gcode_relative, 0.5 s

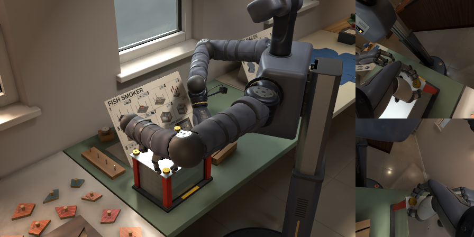R 266 108 187, 0 0 -100, -56 83 0, 33, tips 15 23 125, 24 70 126, 6 71 126, -10 41 63, -21 38 58. L 352 311 185, -1 0 -100, 82 58 0, 33, tips 15 -23 124, 23 -71 126, 6 -70 125, -10 -41 65, -22 -40 58. Base. Camera -74 1307 1062, 30 -79 -53, -94 -35 -1

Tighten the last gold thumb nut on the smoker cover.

T1 G91 G1 X0.0 Y0.7 Z-0.1 A-0.1 B0.0 C55.1 S33.0
T1 M100 (ring) 0.0 -1.0 1.5
T1 M100 (little) -0.4 0.4 1.1
T2 G91 G1 X-0.6 Y0.4 Z0.0 A0.1 B-0.3 C55.2 S33.2
T2 M100 (index) -0.5 0.2 -1.0
T2 M100 (little) 0.9 0.2 1.1
